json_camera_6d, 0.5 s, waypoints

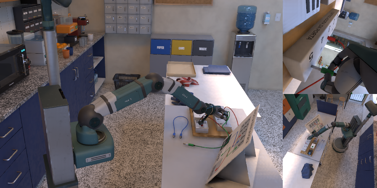R 521 144 1668, 86 51 1, 24 -43 87, 2, tips 18 34 107, 19 56 108, 6 45 62. Base. Camera 855, 1 -93 -38
{"arm": {"position": [0.521, 0.144, 1.668], "rotation": [-0.449, 0.748, 0.489, 0.241, -0.426, 0.872], "gripper": 0.002, "thumb": [0.018, 0.034, 0.107], "index": [0.019, 0.056, 0.108], "middle": [0.006, 0.045, 0.062]}, "base": [0.000, 0.000, 0.000]}

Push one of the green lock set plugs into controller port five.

{"arm": {"position": [0.520, 0.146, 1.668], "rotation": [-0.449, 0.748, 0.489, 0.241, -0.426, 0.872], "gripper": 0.000, "thumb": [0.019, 0.043, 0.102], "index": [0.020, 0.046, 0.102], "middle": [0.006, 0.045, 0.062]}, "base": [0.000, 0.000, 0.000]}
